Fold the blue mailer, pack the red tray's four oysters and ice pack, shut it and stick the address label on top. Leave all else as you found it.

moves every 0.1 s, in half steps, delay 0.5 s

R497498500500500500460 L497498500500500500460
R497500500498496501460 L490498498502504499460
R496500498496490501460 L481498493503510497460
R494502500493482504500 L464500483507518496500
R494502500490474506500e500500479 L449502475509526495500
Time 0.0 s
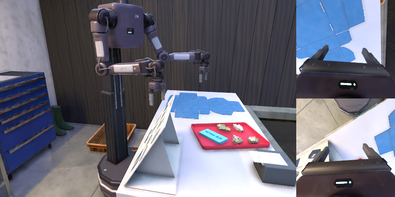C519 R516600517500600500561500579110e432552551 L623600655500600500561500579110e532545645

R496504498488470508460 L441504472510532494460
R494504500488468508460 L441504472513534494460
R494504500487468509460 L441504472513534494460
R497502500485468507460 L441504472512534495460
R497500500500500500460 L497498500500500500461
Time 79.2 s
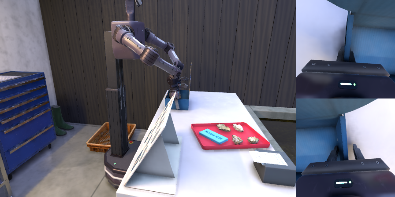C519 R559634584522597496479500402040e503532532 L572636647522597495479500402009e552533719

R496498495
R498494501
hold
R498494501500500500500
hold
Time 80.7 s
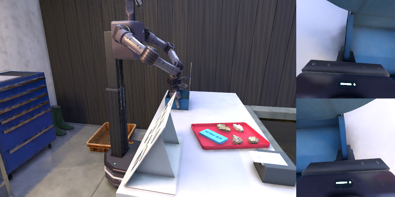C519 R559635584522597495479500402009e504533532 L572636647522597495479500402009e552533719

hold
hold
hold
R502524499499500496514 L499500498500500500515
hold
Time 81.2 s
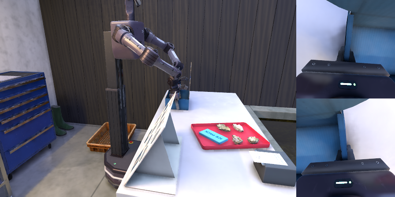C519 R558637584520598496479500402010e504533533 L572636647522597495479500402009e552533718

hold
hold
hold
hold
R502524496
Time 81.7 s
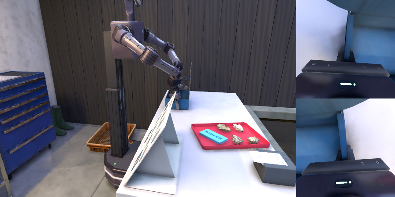C519 R558637584520598495479500402010e504534534 L572636647522597495479500402010e552534718

hold
R502522496
R502512496
R502502496
R502492496 L500494500
R500486497 L500490500
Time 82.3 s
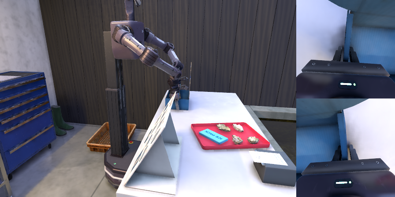C519 R558637584519598496479501402024e504534534 L572636647522597495479500402024e552534718

R497484500 L497488500
R496486501 L496490501
R497492500
hold
hold
hold
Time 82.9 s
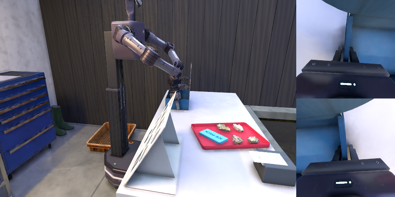C519 R559635584521598495479500402024e504533532 L573635647522597495479500402024e552533719

L497498500
L496498498
hold
R497500500
hold
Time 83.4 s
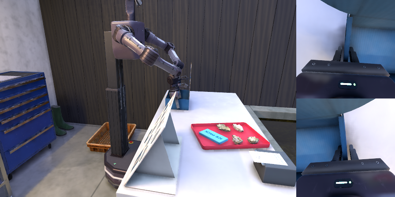C519 R559634584522597495479500402024e504532532 L572634647522597495479500402024e552533719

hold
R497500500500500500493 L497500500500500500493
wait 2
R499498498 L500498500
R499498498500500500493
L497498500500500500493
R498498501500500500496 L497498500
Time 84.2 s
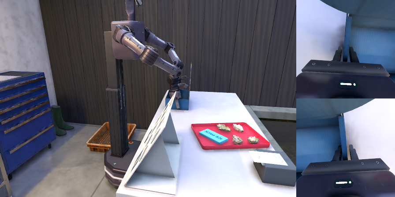C519 R559634584522598495479500402024e503532532 L572634647522597495479500402024e552533719

L497498500500500500496
hold
hold
hold
R498498494 L496500493500500500497
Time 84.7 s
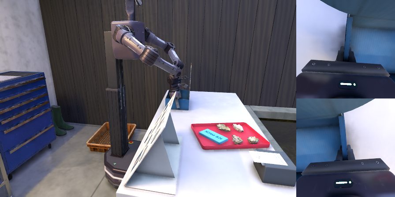C519 R559634583522598495479500402010e503532532 L572634647522597495479500402010e552533719

R495498485 L496498483500500500497
R492500470 L492498470500502500497
R490500455 L489498454500502500497
R488498447e478482471 L487498445
R487498445502502499500e476482473 L488498444
R488498447 L490498445
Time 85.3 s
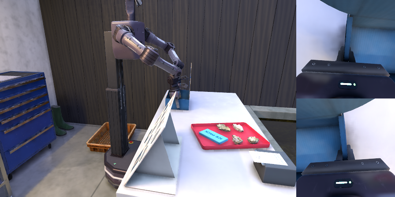C519 R558634582521598495479500402009e503532531 L572634646522598495479500402009e552533717

R488498447 L488498447
R488498447 L488498447
R488498447 L488498447
R488498447 L488498447
R488498450 L488498447500502500497
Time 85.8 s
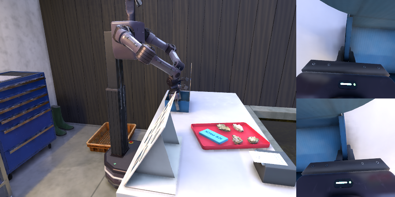C519 R556634569522598496478500402009e496528523 L570634633521598495478500402009e554537705

R488498450499502498500 L490498448499502498497
R488498450 L490498448
R489498459 L490498458
R493498474498502501517 L494498471500500500517
R497498487 L495498485
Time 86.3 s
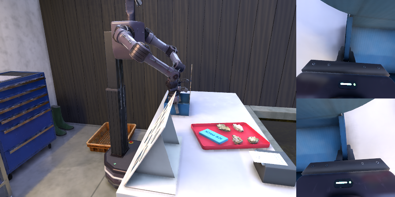C519 R553634554522598496478501402009e487524517 L567634618521598495478500402009e555541691

R499498498500500500500
hold
hold
hold
hold
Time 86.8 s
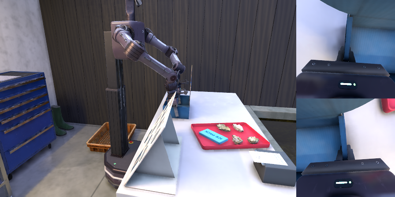C519 R551634543522597495477500403009e483522514 L565634606522598495478500403009e553542681

hold
R498498501
hold
hold
hold
hold
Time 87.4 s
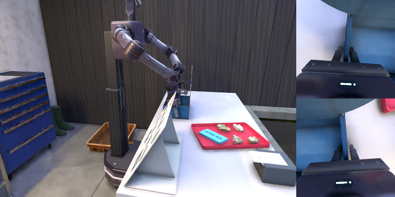C519 R551634543522597495477500403026e482522514 L565634606522597495478500403026e553542681

R500496503 L501498504
hold
L498498504
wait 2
R498482504 L498482501
R497462503 L497462503
R497436503 L495434504
R494416502 L497416505e524460500
R490406504500500497500e477458483 L498416513496500498500e533440508
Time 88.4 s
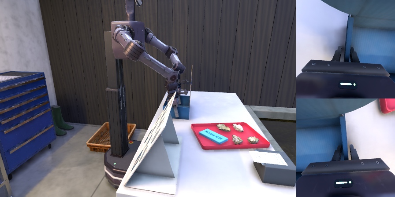C519 R551633543522597495477500403026e482522514 L565633606522597495478500403026e553542682

R484406506500502494500 L503430524493500495500e532438528
R475406508501504489500 L508456546487500491500e519460571
R468406509501504483500 L512478563480502489500e499486612
R467406508503504482500 L517494581477502488500e478500643
R476408505507504483500 L523500588478502490500
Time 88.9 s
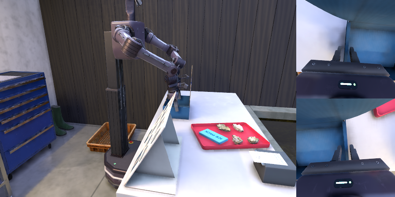C519 R550618543523597495477500403026e477514510 L565618607522597494478499403026e559533684

R499412498513504497500 L532496592485504497500
R521418490518506508500 L540488589493506504500
R529436488519504513500 L548482586501508510500
R522458492515502511500 L547478581506508513500
R510478496 L534480566506506513500
